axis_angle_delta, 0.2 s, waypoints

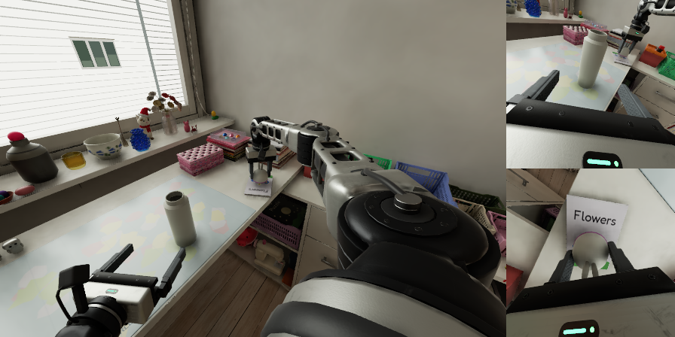R 448 -625 52, 0 0 -100, 66 75 0, 62. L 412 -157 110, 49 -85 -21, -87 -50 0, 110. Camera 92 -73 473, 50 -70 -51, -82 -58 0

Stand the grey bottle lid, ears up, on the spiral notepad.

right position: 0.0 0.0 -0.1; rotation: 0.03 0.20 0.98 0.1; gripper: 5.2
left position: 0.0 0.1 0.1; rotation: -0.88 -0.17 -0.44 0.2
